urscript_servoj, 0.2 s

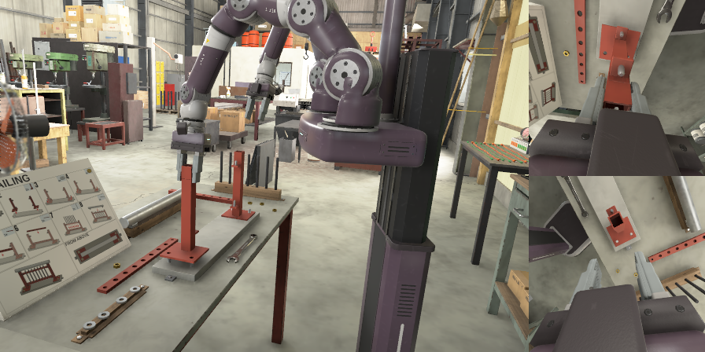R joints 55 19 13 114 27 45 -134, 301 -409 393, 18 29 -94, 85 -53 0, 50. L joints -27 40 26 85 -15 32 -65, 446 23 259, 4 13 -99, -97 26 0, 34. Torso joints 883. Base. Camera 214 1034 527, 3 -97 -24, -100 -4 5
servoj([0.9613, 0.3366, 0.2318, 1.9888, 0.4640, 0.7801, -2.3422]) # right
rq_move(118) # right
servoj([-0.4788, 0.6948, 0.4565, 1.4816, -0.2647, 0.5499, -1.1264]) # left
rq_move(162) # left
set_torso([0.883])
set_base([0.000, 0.000, 0.0000])

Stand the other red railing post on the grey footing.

servoj([0.9628, 0.3368, 0.2324, 1.9891, 0.4643, 0.7797, -2.3440]) # right
servoj([-0.4808, 0.6998, 0.4582, 1.4785, -0.2672, 0.5470, -1.1221]) # left
rq_move(190) # left
